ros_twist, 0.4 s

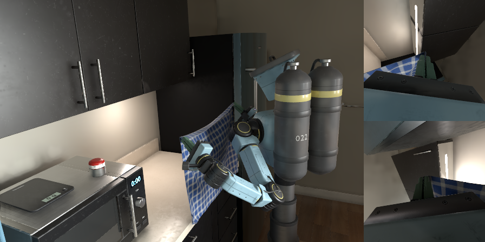R 350 96 1315, 60 50 62, 45 43 -78, 2. L -102 550 1305, 89 24 39, -27 -42 86, 2. Camera -1141 861 1678, 93 -27 -26, -30 -95 -7

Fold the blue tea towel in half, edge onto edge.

right_twist: {linear: {x: 0.110, y: 0.112, z: -0.051}, angular: {x: -0.17, y: 0.15, z: -0.16}}
right_gripper: {position: 0.000}
left_twist: {linear: {x: 0.113, y: 0.111, z: -0.052}, angular: {x: -0.11, y: 0.02, z: -0.01}}
left_gripper: {position: 0.000}
